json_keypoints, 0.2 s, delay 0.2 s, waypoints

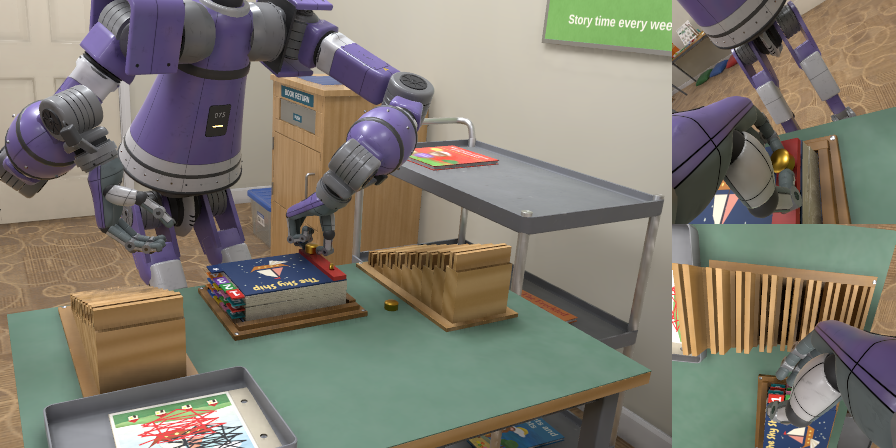R 365 -309 181, 64 64 -42, -30 -30 -91, 28, tips 15 26 125, 21 68 126, 4 69 125, -12 69 121. L 355 7 74, 0 0 -100, 99 16 0, 11, tips 18 -28 106, 18 -64 108, 6 -44 70, -10 -40 61. Base. Camera 1292 -787 538, -70 64 -31, 66 75 4
{"right": {"points": [288.5, -386.6, 231.5, 372.2, -302.1, 202.7, 358.0, -316.3, 159.4], "thumb": [15.0, 25.7, 124.7], "index": [21.0, 68.3, 125.5], "middle": [3.9, 68.6, 125.2], "ring": [-12.5, 68.6, 121.4]}, "left": {"points": [354.2, 6.9, 193.7, 370.1, 9.1, 73.7, 339.4, 4.0, 73.6], "thumb": [18.0, -27.8, 106.4], "index": [17.8, -63.9, 107.5], "middle": [6.1, -43.9, 69.8], "ring": [-9.9, -40.3, 61.5]}, "base": [0.0, 0.0, 0.000]}

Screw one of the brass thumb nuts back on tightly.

{"right": {"points": [288.6, -385.7, 231.3, 372.5, -301.4, 202.4, 358.1, -315.8, 158.8], "thumb": [15.1, 25.7, 124.7], "index": [21.1, 68.6, 125.6], "middle": [3.9, 68.5, 125.1], "ring": [-11.7, 67.5, 121.2]}, "left": {"points": [353.1, 8.1, 193.6, 360.0, 0.8, 73.7, 346.3, 15.4, 73.6], "thumb": [17.0, -34.0, 103.6], "index": [18.7, -55.7, 103.6], "middle": [6.1, -43.9, 66.8], "ring": [-9.8, -41.1, 56.9]}, "base": [-0.2, -0.3, -0.001]}
